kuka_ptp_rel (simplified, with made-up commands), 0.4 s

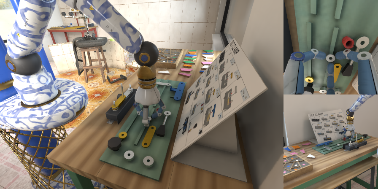R joints -1 39 7 96 -7 46 31, 551 52 867, 0 -1 -100, 94 -34 0, 29, tips 0 -22 132, 19 11 132, -20 11 133. Torso joints 521. Base. Camera 703 -356 1246, -34 79 -52, 93 36 -6

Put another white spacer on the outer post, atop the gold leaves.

PTP_REL {A1 0.00, A2 0.11, A3 -0.02, A4 -0.07, A5 0.00, A6 -0.03, A7 -0.02}
GRIP(19.1)
SET_thumb({thumb_x 0.0, thumb_y 3.8, thumb_z 0.1})
SET_index({index_x -3.6, index_y -1.8, index_z 0.0})
SET_middle({middle_x 5.4, middle_y -2.7, middle_z -1.2})
